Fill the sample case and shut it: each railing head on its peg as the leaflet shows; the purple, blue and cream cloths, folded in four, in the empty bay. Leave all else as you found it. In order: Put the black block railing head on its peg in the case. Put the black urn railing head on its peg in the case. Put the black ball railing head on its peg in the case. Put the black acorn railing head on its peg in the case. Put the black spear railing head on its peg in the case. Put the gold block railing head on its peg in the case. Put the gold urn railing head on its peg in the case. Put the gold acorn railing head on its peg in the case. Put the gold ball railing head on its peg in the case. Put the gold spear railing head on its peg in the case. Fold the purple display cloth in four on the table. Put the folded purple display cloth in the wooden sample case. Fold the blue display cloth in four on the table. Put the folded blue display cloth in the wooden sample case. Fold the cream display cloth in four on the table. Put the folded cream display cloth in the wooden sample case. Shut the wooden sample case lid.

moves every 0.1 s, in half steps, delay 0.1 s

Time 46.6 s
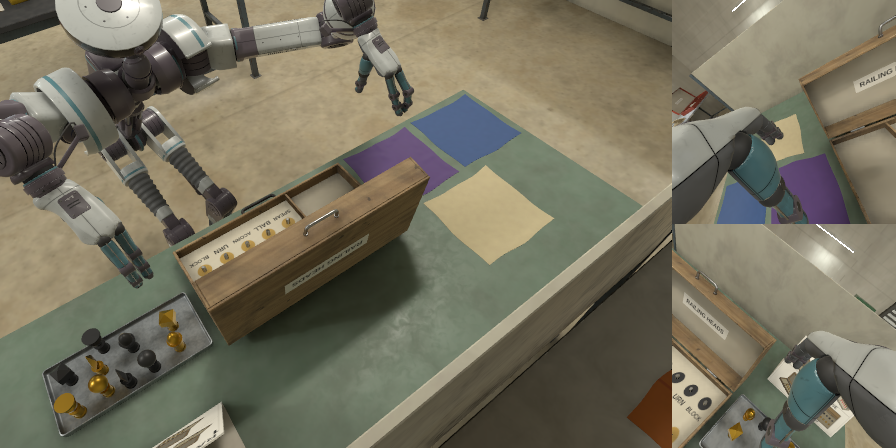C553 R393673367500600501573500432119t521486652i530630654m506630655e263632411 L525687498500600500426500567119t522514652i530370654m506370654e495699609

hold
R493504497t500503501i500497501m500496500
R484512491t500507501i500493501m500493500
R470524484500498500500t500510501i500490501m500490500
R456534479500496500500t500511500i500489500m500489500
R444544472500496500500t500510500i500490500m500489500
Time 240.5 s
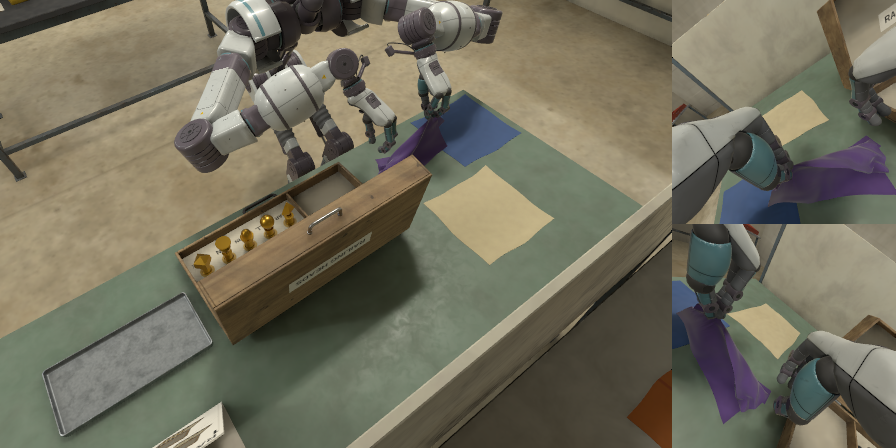C553 R526729500501600498576498435024t520535653i531580654m506580654e402710481 L567722524501600498441502581000t520453654i529442653m505440654e624709626

R514532525501466498500e485516506
R515532527501466498500
R513532528500468500500
R512532526500468500500
R514532524502468500500
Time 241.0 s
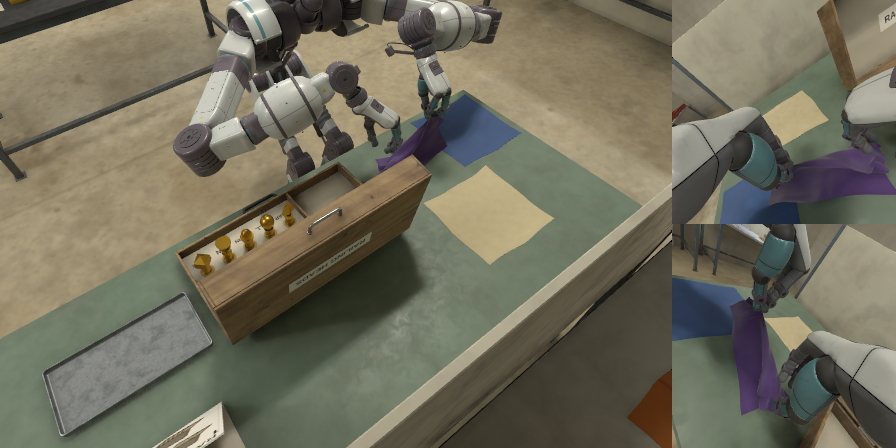C553 R530737508502600498592498462025t521535653i530581654m506580654e399715482 L567722524501600498441502581000t520453654i529442653m505440654e624709626

R513530522502470500500
R511526522502474500500
R509526521500476500500
R508528519500476500500
R508530517500478500500
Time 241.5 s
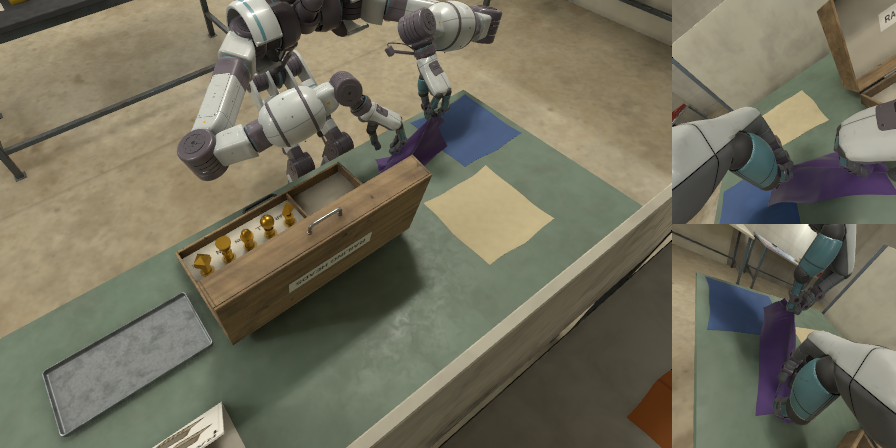C553 R533745514502600499599498488025t521535653i530581654m506580654e400720483 L567722524501600498441502581000t520453654i529442653m505440654e624709626

R508532515502482500500
R507534511500486500500e499512502
R503534505500492500500e497510503
R500532502
R500528500
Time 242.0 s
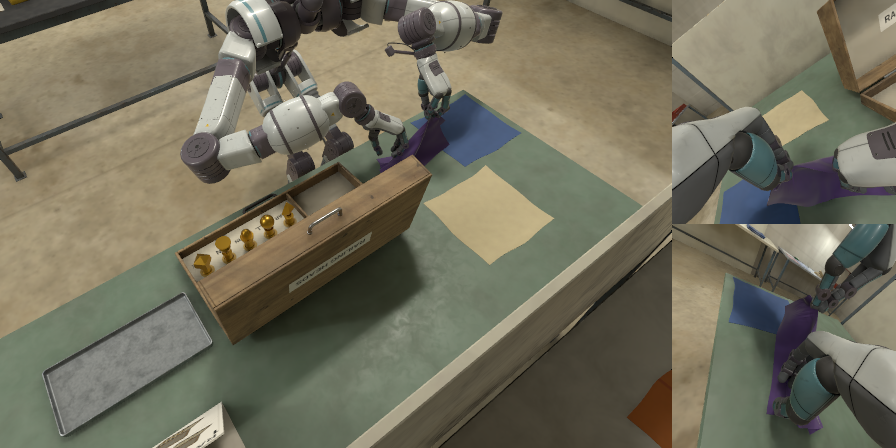C553 R535754517502600499600498503025t521535653i530581654m506580654e401724483 L567722524501600498441502581000t520453654i529442653m505440654e624709626

R500522500
R500516500
R500514500
hold
hold
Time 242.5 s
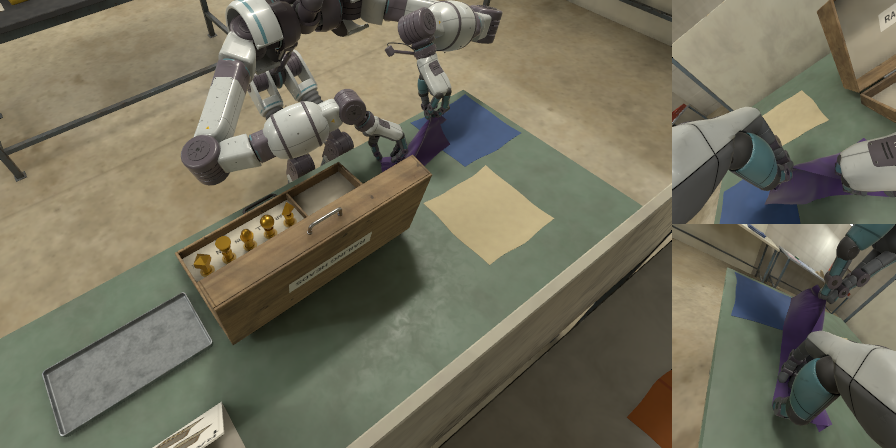C553 R535759517502600500600498503025t521535653i530581654m506580654e400727484 L567722524501600498441502581000t520453654i529442653m505440654e624709626

hold
hold
Rm500501501
Rt500500501
Ri500499500
